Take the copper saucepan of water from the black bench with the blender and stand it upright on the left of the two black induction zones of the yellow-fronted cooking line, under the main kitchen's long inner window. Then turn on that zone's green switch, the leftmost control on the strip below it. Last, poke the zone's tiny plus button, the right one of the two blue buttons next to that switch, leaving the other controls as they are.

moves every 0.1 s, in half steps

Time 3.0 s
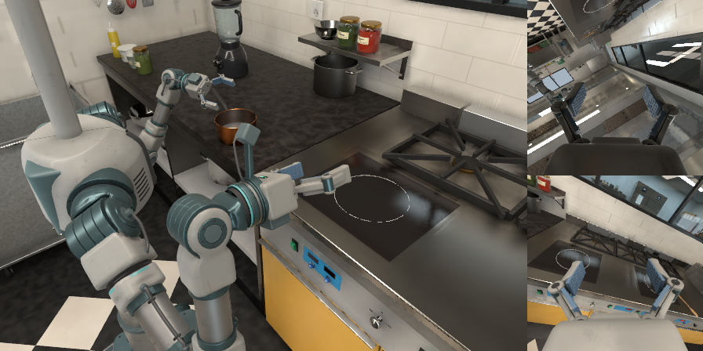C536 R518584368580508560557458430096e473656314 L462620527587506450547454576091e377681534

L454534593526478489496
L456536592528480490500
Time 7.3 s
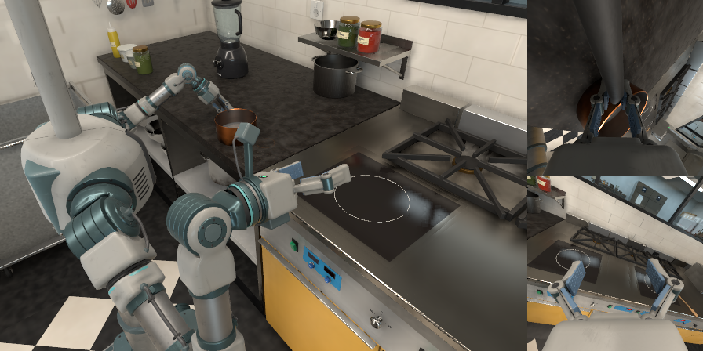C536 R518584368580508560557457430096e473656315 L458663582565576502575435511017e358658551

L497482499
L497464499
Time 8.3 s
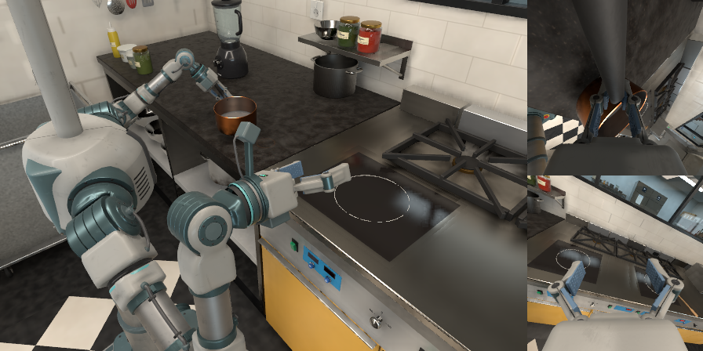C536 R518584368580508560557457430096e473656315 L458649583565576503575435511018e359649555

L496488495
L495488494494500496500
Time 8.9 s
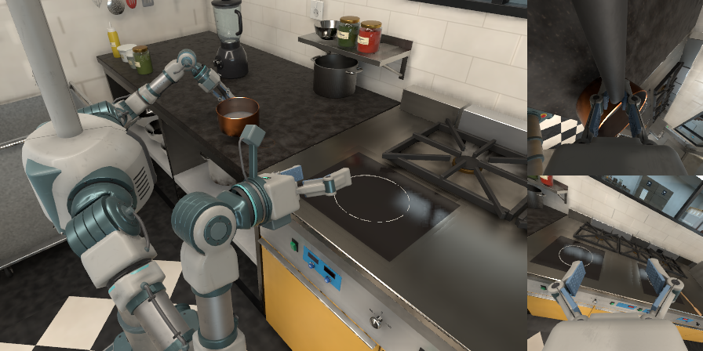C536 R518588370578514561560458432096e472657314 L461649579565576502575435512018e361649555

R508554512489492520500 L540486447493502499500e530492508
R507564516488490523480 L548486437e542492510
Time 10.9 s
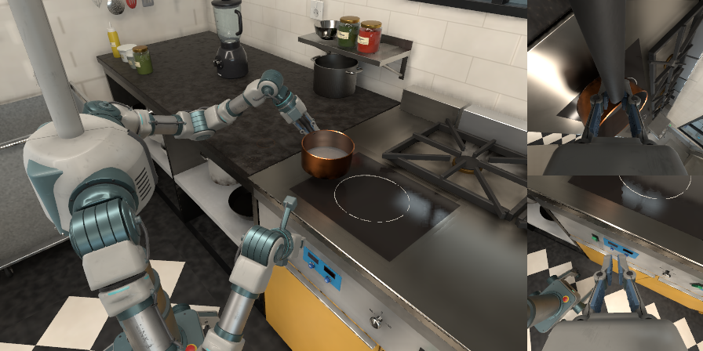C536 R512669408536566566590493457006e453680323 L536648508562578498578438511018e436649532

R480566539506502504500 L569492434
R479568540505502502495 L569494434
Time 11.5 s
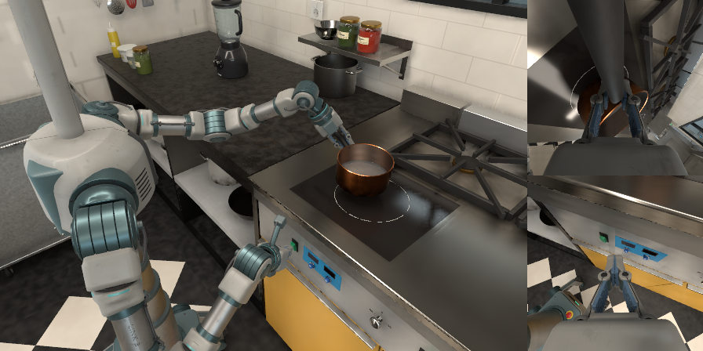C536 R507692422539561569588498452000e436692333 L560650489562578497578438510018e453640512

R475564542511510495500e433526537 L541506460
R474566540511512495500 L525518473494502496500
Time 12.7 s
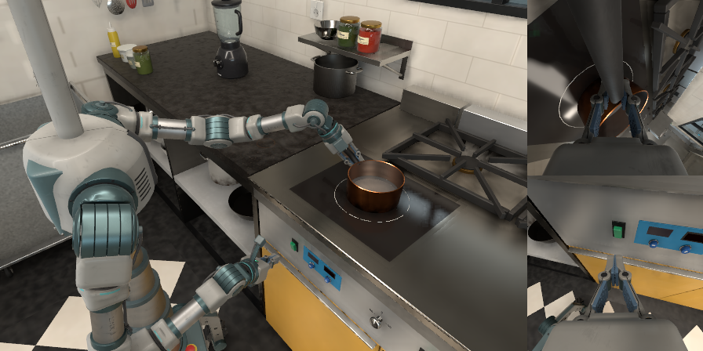C536 R498717435554547570579499439000e408698347 L566662484563577494577437511017e456641504

hold
hold
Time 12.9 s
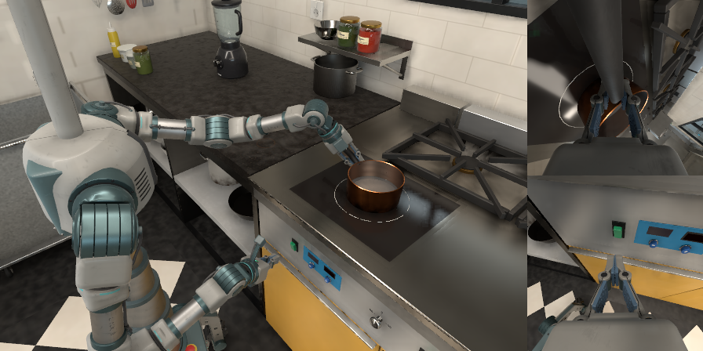C536 R498717435554547570579499439000e408698347 L566662484563577494577437511017e456641504

hold
R496496500
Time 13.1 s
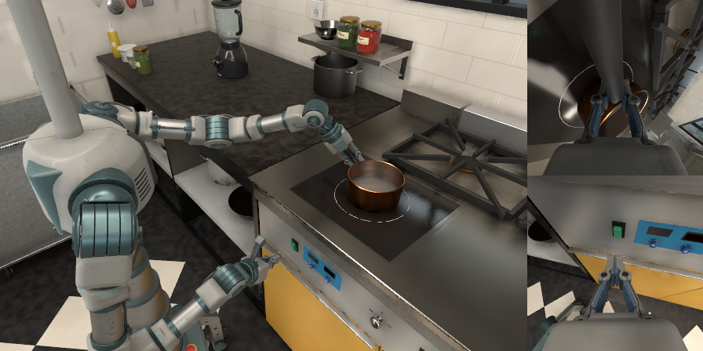C536 R498717435554547570579499439000e408698347 L566662484563577494577437511017e456641504

R496494500
hold
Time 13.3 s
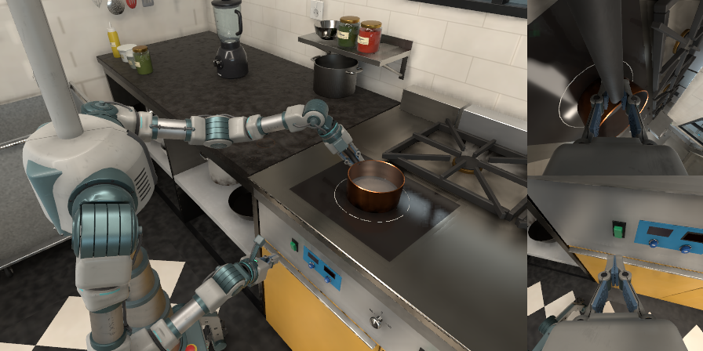C536 R498717435554547570579499439000e407698347 L566662484563577494577437511017e456641504

hold
hold
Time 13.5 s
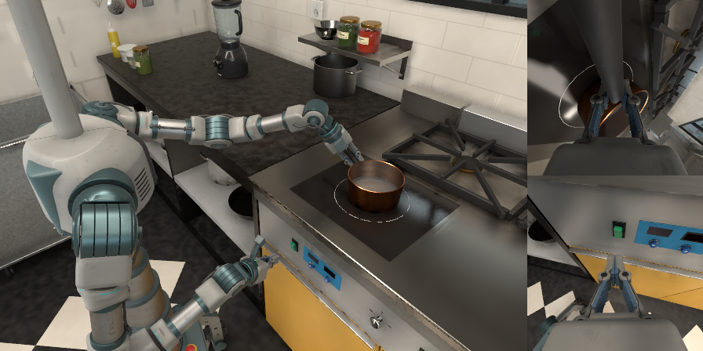C536 R498717435554547570579499439000e407698347 L566662484563577494577437511017e456641504

L497500499504502500531
hold
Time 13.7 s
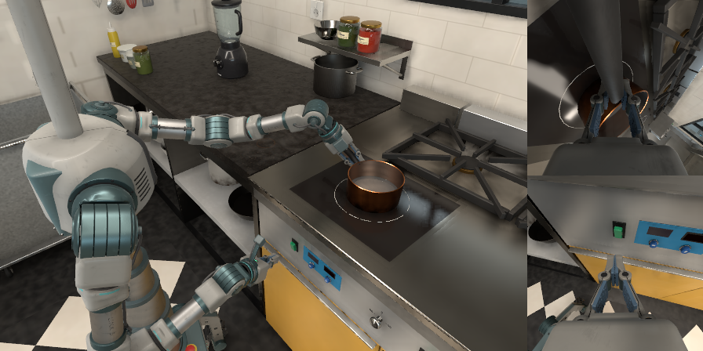C536 R498717435554547570579499439000e407698347 L566662484563577496577437509021e456641504

hold
hold
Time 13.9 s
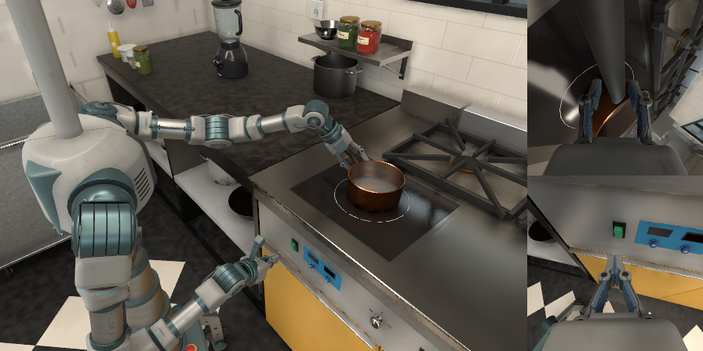C536 R498717435554547570579499439000e407698347 L566662484563577496577437509048e456641504

hold
hold
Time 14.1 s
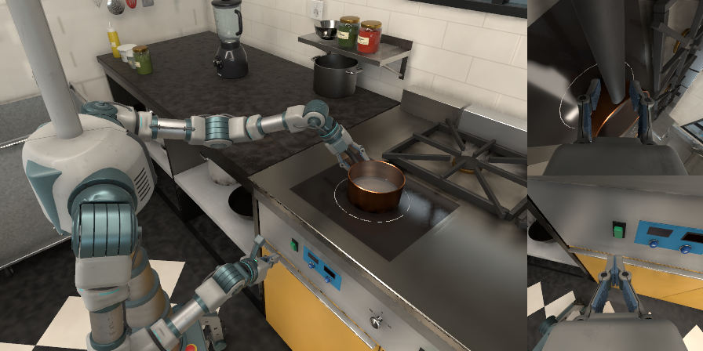C536 R498717435554547570579499439000e407698348 L566662484563577495577437509048e456641504

L492492501
L485484505
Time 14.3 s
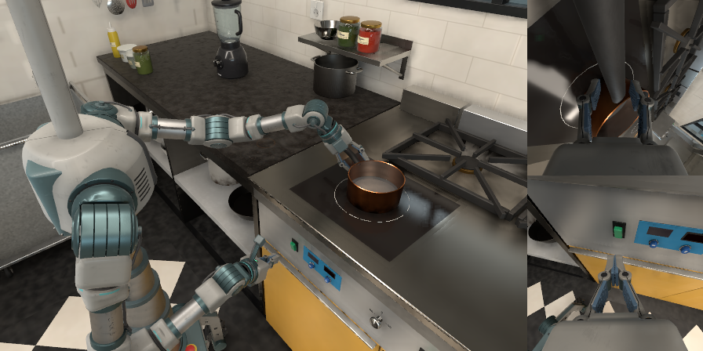C536 R498717435554547570579499439000e407698348 L565662484563577495577437509048e456641504

R501498506 L473470508500500500505
R506502517 L461456511e489506525
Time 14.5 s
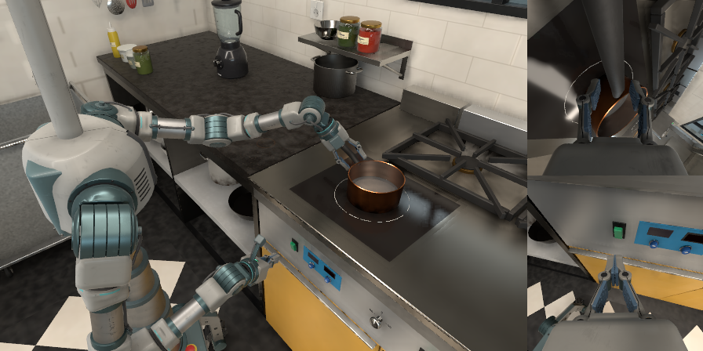C536 R499717436554547570579499439000e408698348 L562658485563577496577437509052e455642507

R515508533 L451442513500500500509e487504530
R526514548500502500500 L443430515e487498534
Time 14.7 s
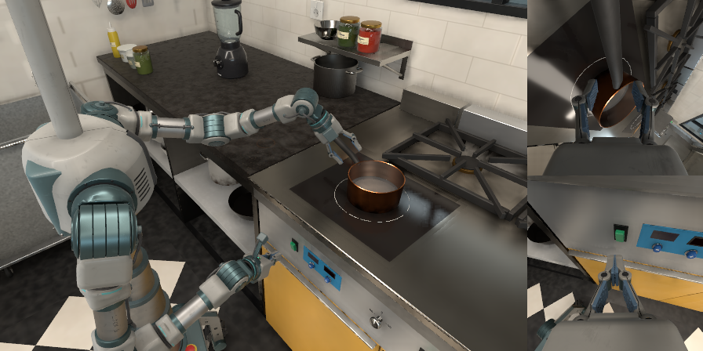C536 R501719440554547570579500439000e409699351 L557652486564577496577437509058e453643510

R533512553 L438420513499500503520e489488534
R533504544 L436412509e493478529
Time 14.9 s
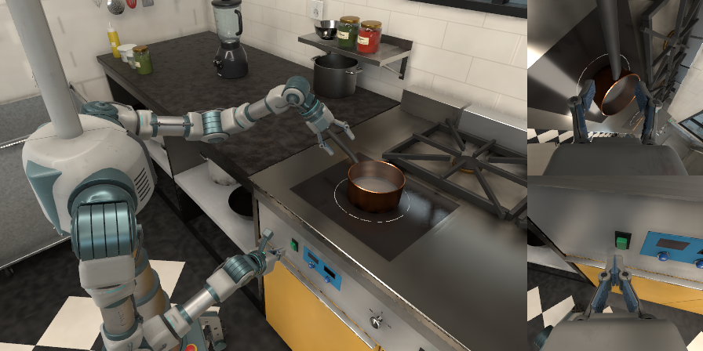C536 R505720446555547570579500438000e413701358 L550643487563577495577437509073e452642514

R529498531 L442410506500500500526e497472523
R522496519 L447416504e499472518
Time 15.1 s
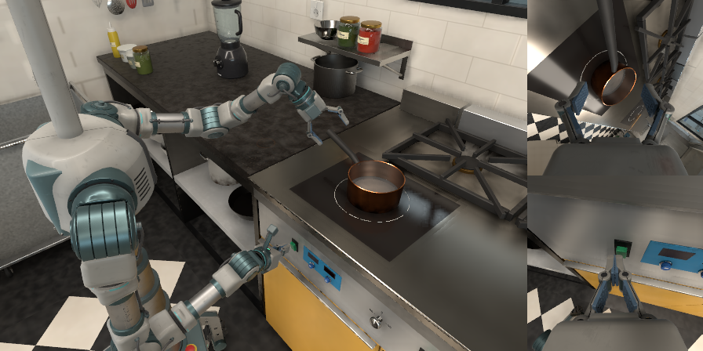C536 R508720449555547570579500438000e416702361 L544634488564577495577437509090e451639517

R515496513 L457432502501500502511
R513498510 L470454502
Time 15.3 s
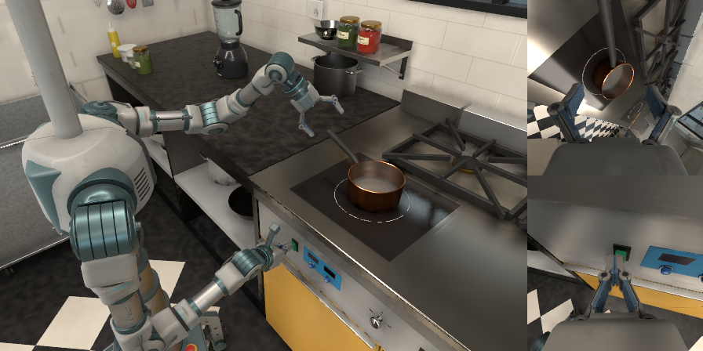C536 R509720450555547570579500438000e418702363 L540627488564577496577437509096e451636519

R510498508 L483472501e499480512
R506502504500500500500 Le500484509
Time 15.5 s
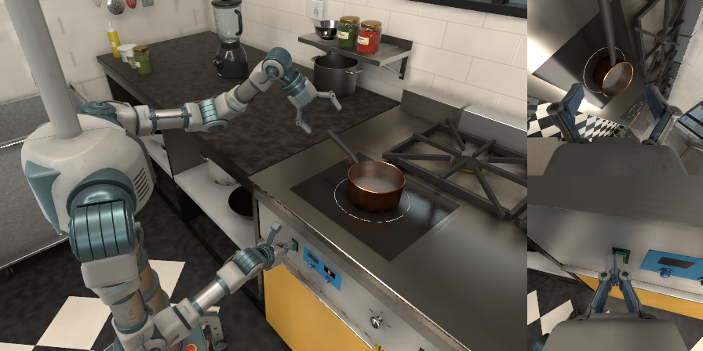C536 R510720451555546570579500438000e419702364 L539625488563577496577437509096e451634520

R497502499
R487502490
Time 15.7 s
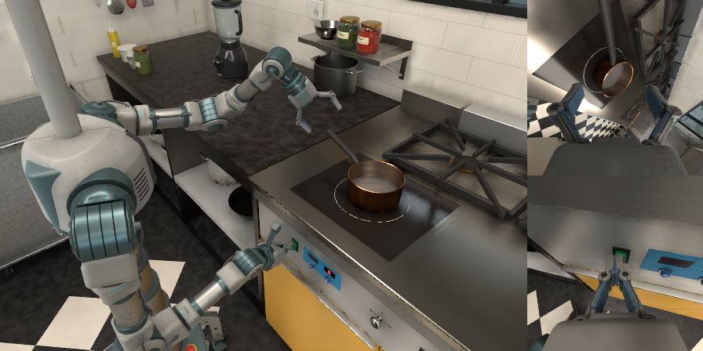C536 R510720450555546570579500438000e419702363 L539625488563578496578437509096e450634521

R475502478
R464498464
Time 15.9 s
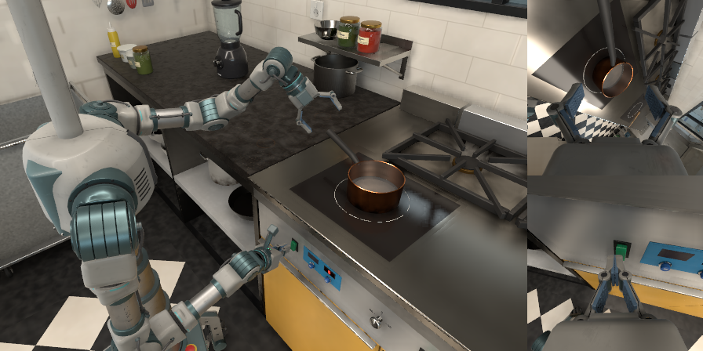C536 R507720448555546570579500438000e416702361 L539625488563578495578438509096e450634521

R473502449
R498506437
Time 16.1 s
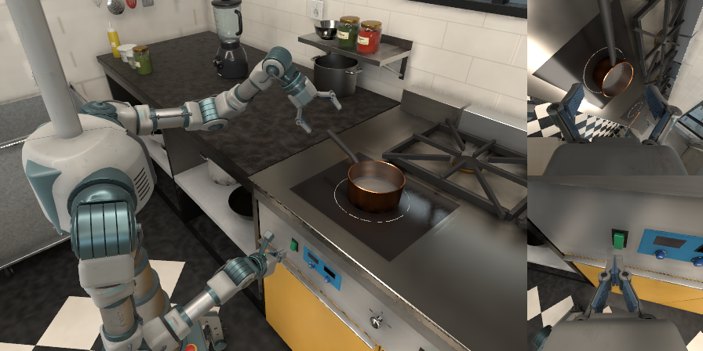C536 R505721442555546570579499438000e413701356 L539625488563578495578438509096e450634521

R527512429
R548516421
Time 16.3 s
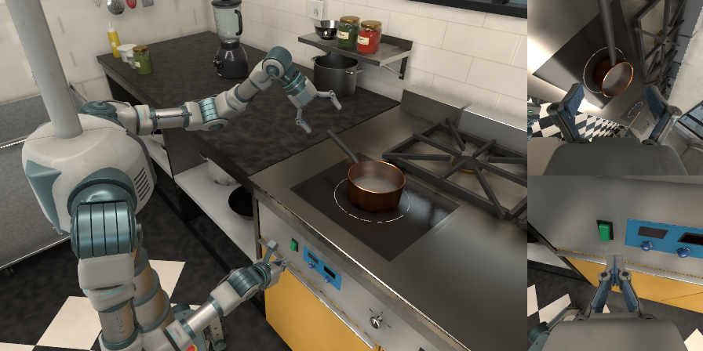C536 R509723434555546570579500438000e415699349 L539625488563578495578438509096e450634521

R557516417
R558516415
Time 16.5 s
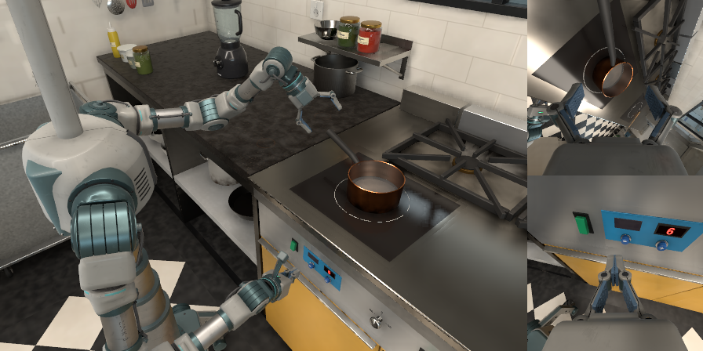C536 R515724425555546570579500439000e422697340 L539625488563578495578438509096e450634521

R556514424
R552510444
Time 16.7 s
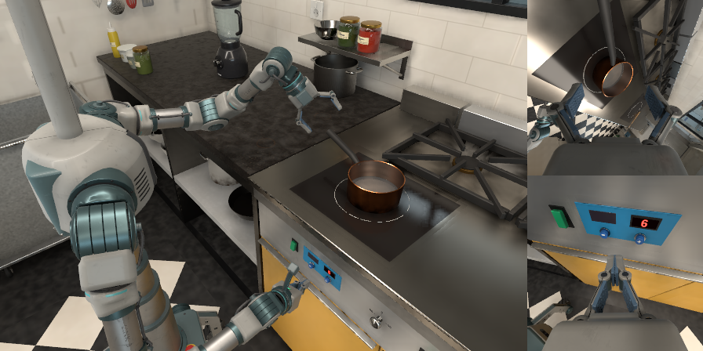C536 R522726417555546570579500439000e428693333 L539625488563578496578438509096e450634521

R543506468
R532500494
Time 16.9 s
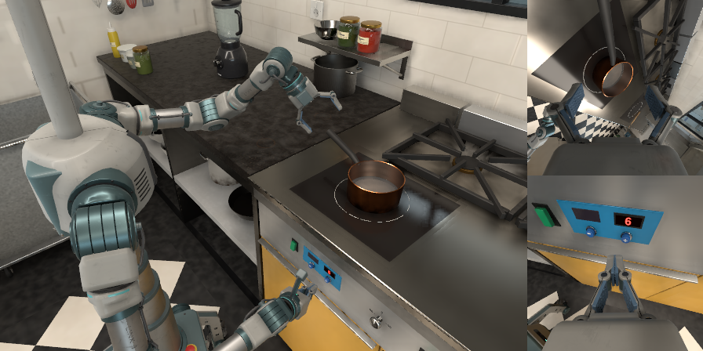C536 R527727414555546570579500439000e433691329 L539625488563578496578438509096e450634521

R520496506
hold
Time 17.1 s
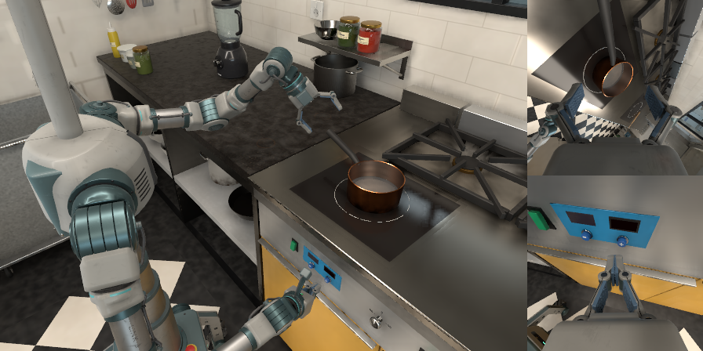C536 R529727415555546570579500439000e435691330 L539625488563578496578438509096e450634521

hold
R496498502
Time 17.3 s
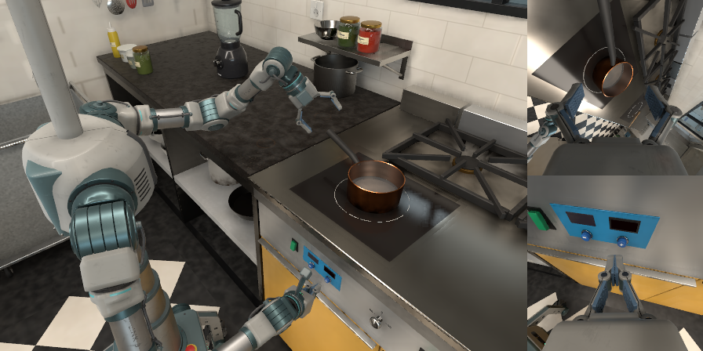C536 R528727415555546570579500439000e435691331 L539625488563578496578438509096e450634521

hold
hold
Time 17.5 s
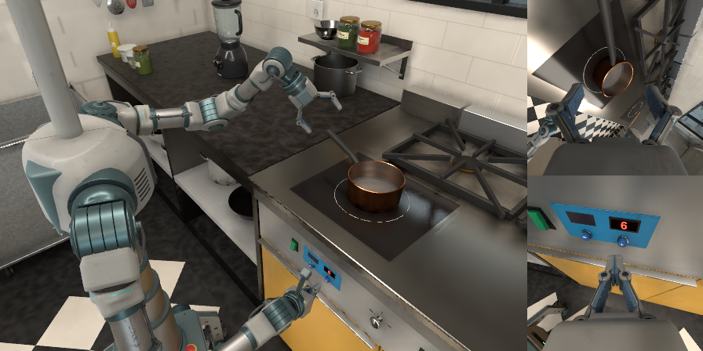C536 R528727416555546570579500438000e435691331 L539625488563578496578438509096e450634521

hold
L495494502
hold
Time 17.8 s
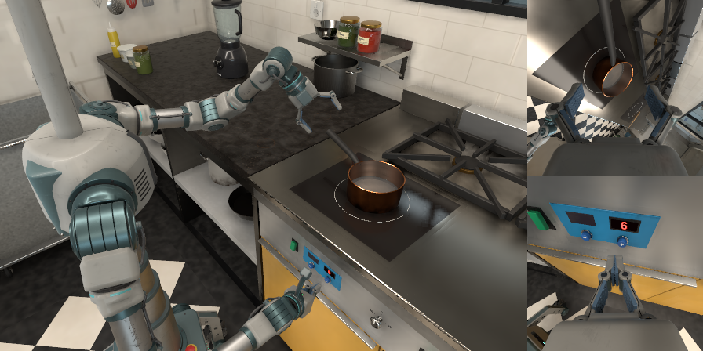C536 R528727416555546570579500438000e435691331 L539625488563578496578438509096e450634521

hold
hold
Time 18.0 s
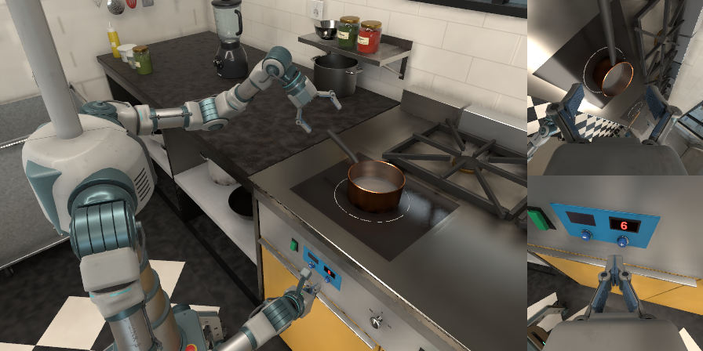C536 R528727416555546570579500438000e435691331 L539625488563578496578438509096e450634521

R509496509500502500500
R518494516
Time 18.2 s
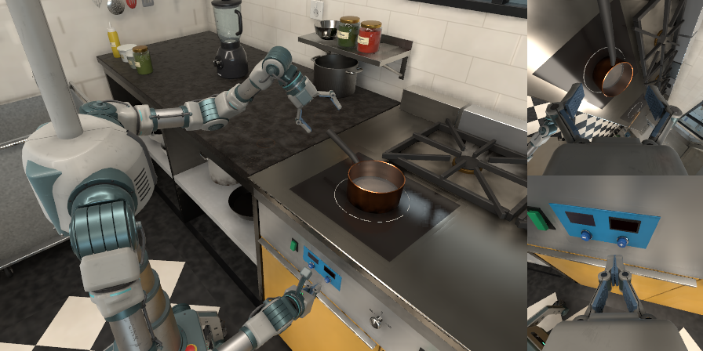C536 R529727416555546570578500438000e436692332 L539625488563578496578438509096e450634521

R522492519
R521492517
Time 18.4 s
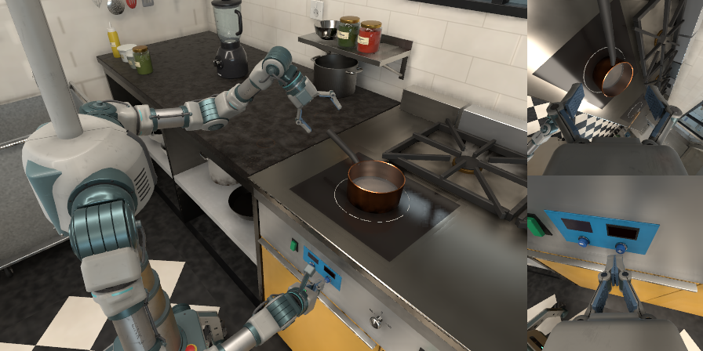C536 R532726418555546569578500438000e438692334 L539625488563578496578438509096e450633521

R516496512
R511496510
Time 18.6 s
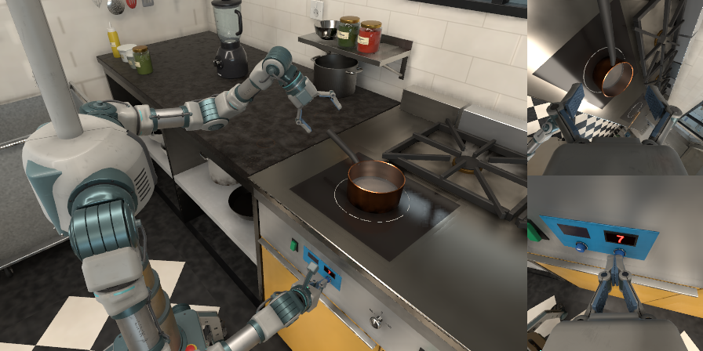C536 R534726420555546569578500438000e440693336 L539625488563578496578438509096e450633521

R507496506
R502496504
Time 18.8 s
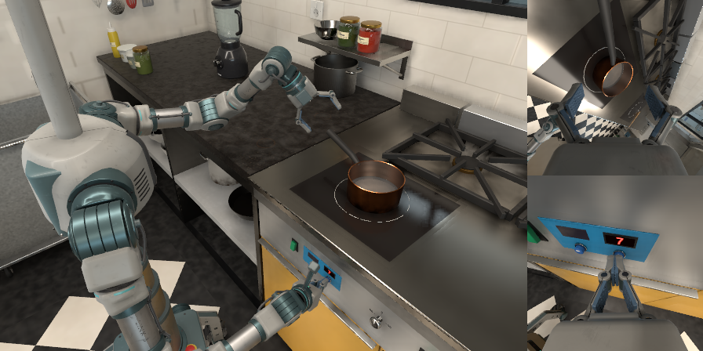C536 R534726420555546569578500438000e440693336 L539625488563578496578438509096e450633521

R495496498
R487496490500502500500
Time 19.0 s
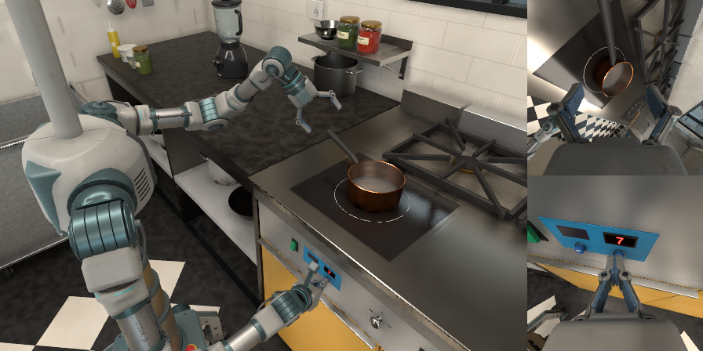C536 R534726420555546569578500438000e440693336 L539625488563578496578438509096e450633521

R472496482
R459494472500500500533
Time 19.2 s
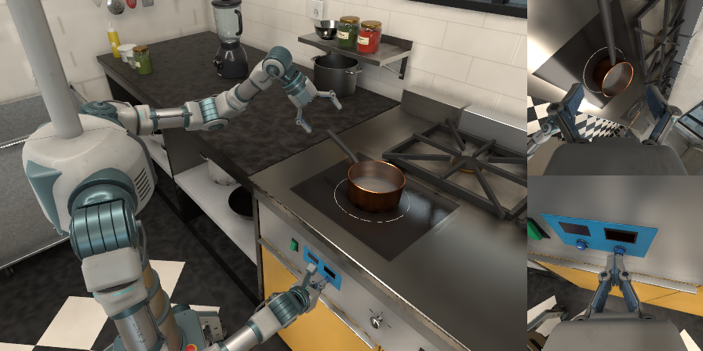C536 R532726418556546569578500437000e437693334 L539625488563578496578438509096e450634521

R451492465
R451488463500500500540
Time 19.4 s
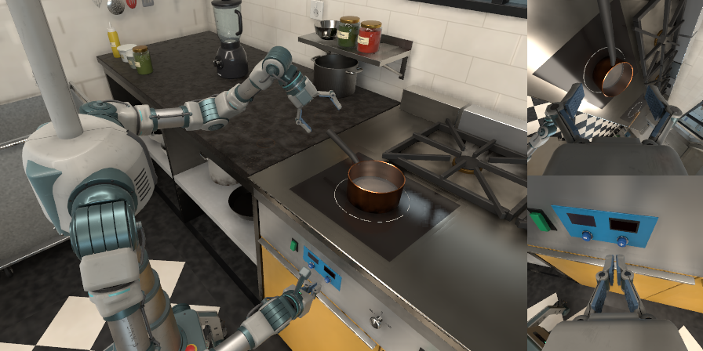C536 R526726414555546569578500437010e433691330 L539625488563578496578438509096e450634521

R449482464500500500540
R452480467500500500540
